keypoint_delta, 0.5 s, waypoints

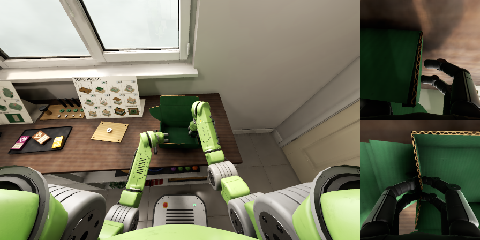R 104 726 408, 0 100 0, -100 0 -3, 0, tips 19 -3 144, 18 10 141, -18 6 139, -18 -8 139. L -130 745 399, 8 85 53, -100 7 4, 23, tips 19 14 125, 18 -25 130, -18 -22 128, -18 8 128. Base. Head 0 54. Camera 768, 0 81 59, 100 0 0

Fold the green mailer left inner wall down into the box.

R500503500501500499501500499t500516491i500483491m500486492r500516492 L499501499524498499479501501t500498499i500517492m500514494r500482488 B500500500
